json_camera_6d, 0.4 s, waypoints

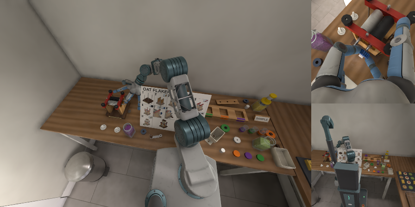R -203 -22 802, -56 71 42, 16 -41 90, 22, tips 0 -21 157, 107 0 151, 0 20 156, -101 0 155. Base. Head 10 55. Camera 767, 0 -57 -82
{"arm": {"position": [-0.203, -0.022, 0.802], "rotation": [-0.811, -0.574, -0.117, 0.157, -0.406, 0.900], "gripper": 0.022, "thumb": [0.000, -0.021, 0.157], "index": [0.107, 0.000, 0.151], "middle": [0.000, 0.020, 0.156], "ring": [-0.101, 0.000, 0.155]}, "base": [0.000, 0.000, 0.000], "head": [0.175, 0.961]}

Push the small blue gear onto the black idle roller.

{"arm": {"position": [-0.206, -0.023, 0.800], "rotation": [-0.798, -0.588, -0.132, 0.155, -0.412, 0.898], "gripper": 0.007, "thumb": [0.000, -0.008, 0.151], "index": [0.109, 0.000, 0.150], "middle": [0.000, 0.002, 0.146], "ring": [-0.100, 0.000, 0.155]}, "base": [0.000, 0.000, 0.000], "head": [0.176, 0.961]}
